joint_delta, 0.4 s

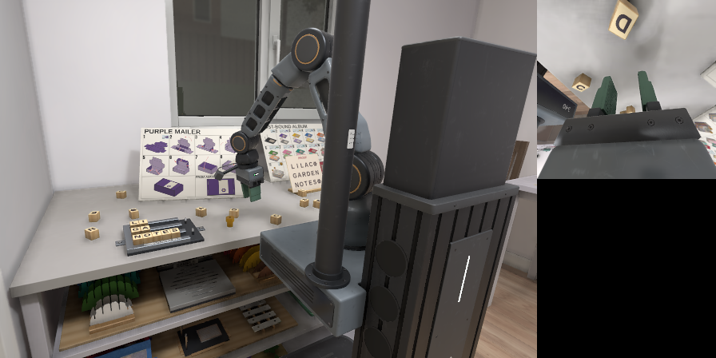R joints -23 18 124 -14 41 -61, 400 115 810, 2 -16 -99, 100 8 1, 35. Torso joints 388. Base. Camera -454 525 1119, 85 -47 -26, -48 -88 3

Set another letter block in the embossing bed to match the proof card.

R666519473426493374500 B500500500
